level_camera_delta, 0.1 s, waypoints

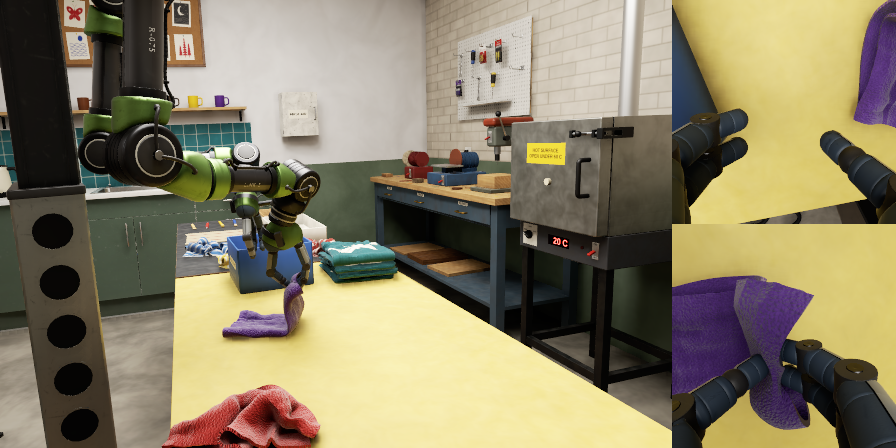R -100 321 1096, 24 97 6, 97 -24 -6, 3, tips 0 -19 143, 12 -1 146, -12 2 147. L -221 276 1269, 10 99 3, -5 3 -100, 52, tips 0 35 146, 12 -34 147, -12 -34 147. Base. Camera 1227, -1 17 99, 100 4 0

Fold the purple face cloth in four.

R460500500500500500497t500521490i500482489m500480489 L500501499500500500501i500499500m500499500 B500501500
